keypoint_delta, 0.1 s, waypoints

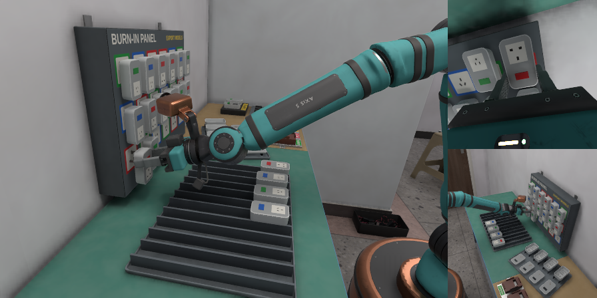R -191 307 647, -95 26 17, -17 0 -98, 53. Camera 437, 2 39 92, 100 -4 0

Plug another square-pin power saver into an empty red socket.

R474501506500502494502502505
